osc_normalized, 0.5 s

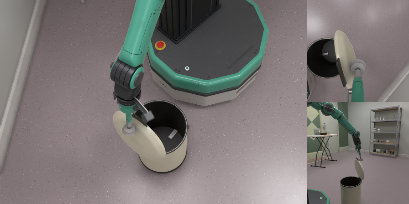R 221 -596 526, 6 -22 -97, -1 -98 21, 40. Camera 581 -724 1505, -35 23 -91, 68 73 -8

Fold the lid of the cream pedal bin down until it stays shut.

[-0.068, 0.441, -0.172, 0.245, 0.069, 0.012, -1.00]
